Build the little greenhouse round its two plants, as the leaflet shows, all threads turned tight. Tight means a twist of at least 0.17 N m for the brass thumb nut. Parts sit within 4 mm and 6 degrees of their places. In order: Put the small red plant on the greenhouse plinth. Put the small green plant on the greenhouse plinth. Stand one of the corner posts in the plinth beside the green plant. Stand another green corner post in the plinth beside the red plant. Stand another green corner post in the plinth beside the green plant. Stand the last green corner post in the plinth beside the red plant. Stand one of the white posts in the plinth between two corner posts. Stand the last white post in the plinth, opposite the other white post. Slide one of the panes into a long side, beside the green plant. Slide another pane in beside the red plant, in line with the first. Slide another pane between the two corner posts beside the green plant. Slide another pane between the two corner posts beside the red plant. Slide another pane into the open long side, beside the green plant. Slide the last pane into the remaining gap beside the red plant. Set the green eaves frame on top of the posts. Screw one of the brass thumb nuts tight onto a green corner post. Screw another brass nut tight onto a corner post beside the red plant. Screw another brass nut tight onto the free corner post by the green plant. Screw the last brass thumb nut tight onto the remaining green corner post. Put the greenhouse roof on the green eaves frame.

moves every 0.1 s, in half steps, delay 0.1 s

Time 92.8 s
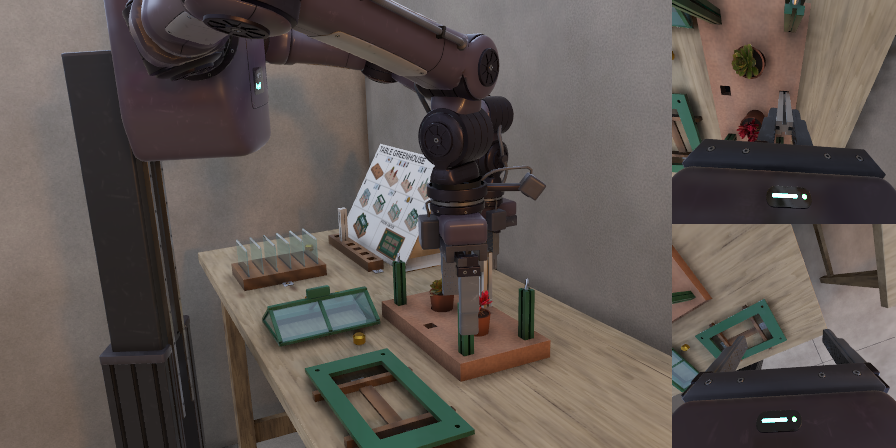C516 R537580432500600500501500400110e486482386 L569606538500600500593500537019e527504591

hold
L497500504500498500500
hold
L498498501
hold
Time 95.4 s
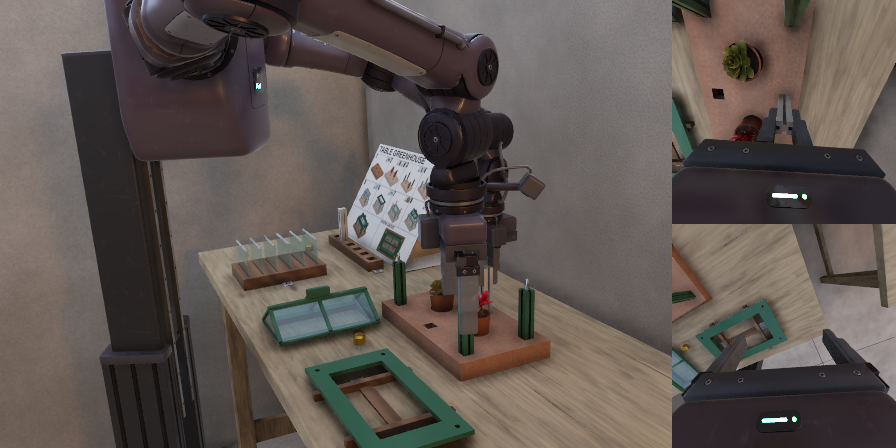C516 R537580432500600500501500400110e486482386 L569614539500600500593500537019e527508589

hold
hold
L497500504500500500516
hold
hold
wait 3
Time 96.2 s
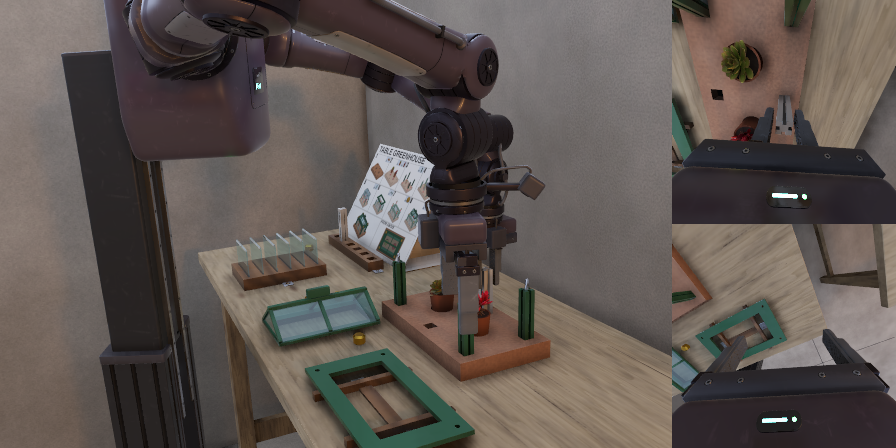C516 R537580432500600500501500400110e486482386 L569614539500600500593500537035e527508589

hold
hold
L498474501
L497450504
L493436512e499464522
L487432528e494462534
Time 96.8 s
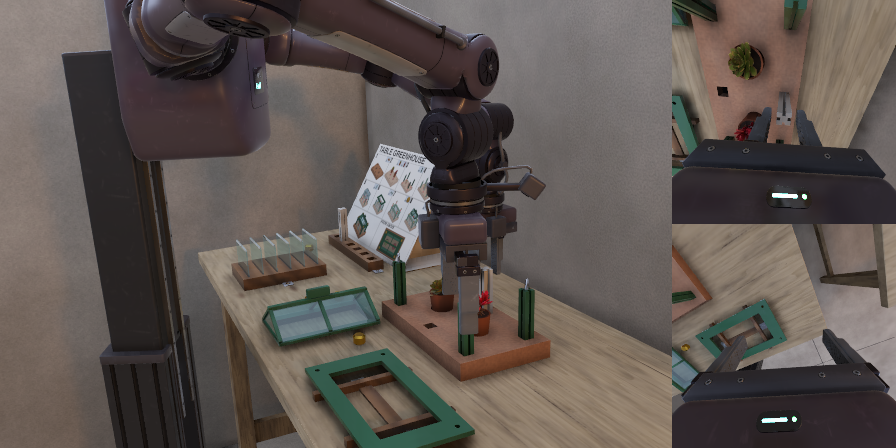C516 R537580432500600500501500400110e486482386 L569607539500600500593500537035e527506590

L474436558e478464561
L460446589e460466585
L451460607e446474592
L446470611e437478587
L444480611
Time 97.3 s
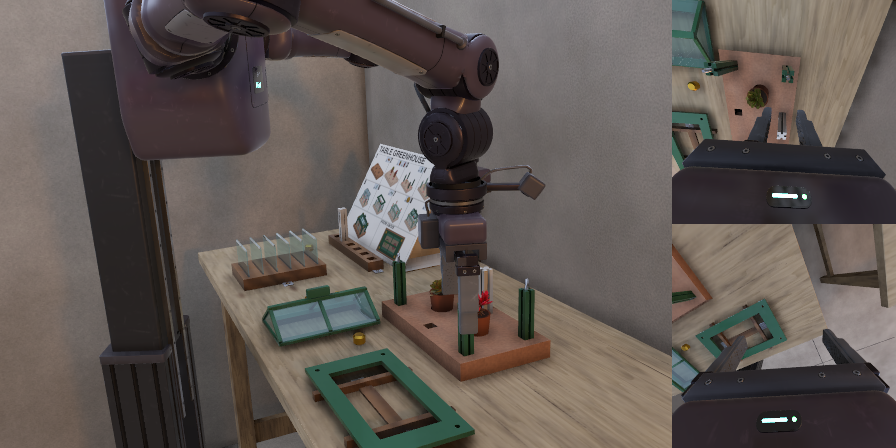C516 R537579432500600500501500400110e486481386 L558592563501600500593500537035e514494616

L441486610
L441490610
L440494608
L440498608
L438500609
